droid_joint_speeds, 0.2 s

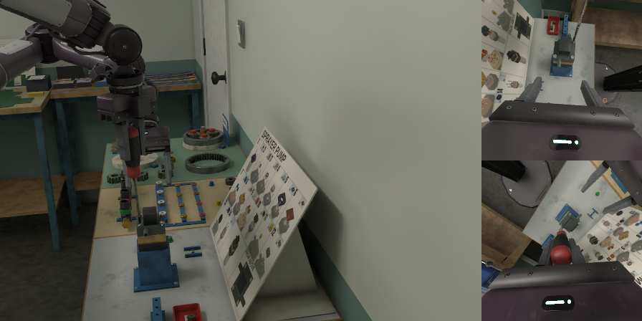R joints 150 -1 -129 97 -40 54 -125, 439 38 303, 0 1 -100, 67 74 1, 29. L joints 119 66 -121 115 -50 28 61, 455 167 188, 4 -57 -82, -100 -7 0, 78. Torso joints 729. Base. Camera 548 -1034 646, 9 94 -33, 99 -11 -3

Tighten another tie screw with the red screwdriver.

[-0.05, -0.01, 0.00, 0.02, 0.00, -0.05, -0.58, 1.00, 0.00, 0.00, 0.00, 0.00, 0.00, 0.00, 0.00, 0.29, 0.000, 0.000, 0.000, 0.00]
